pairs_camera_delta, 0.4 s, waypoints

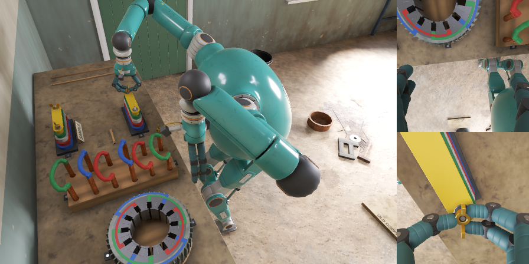R -317 -183 1211, -8 72 69, -100 -3 -8, 7, tips 0 -15 129, 12 12 130, -12 8 130. L -16 67 752, -3 71 70, -25 -68 69, 126, tips 0 75 145, 12 -74 147, -12 -74 147. Base. Camera 846, 3 -71 -70

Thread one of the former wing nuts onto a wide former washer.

R: position x=+0 y=+1 z=-2 rotation rx=-1.9 ry=+35.5 rz=+31.0 grip=-7 thumb thumb_x=+0 thumb_y=+6 thumb_z=-3 index index_x=+0 index_y=-9 index_z=-6 middle middle_x=+0 middle_y=-3 middle_z=-1 | L: position x=+0 y=+0 z=+0 | base forward=+0 left=+0 turn_left=+0.0
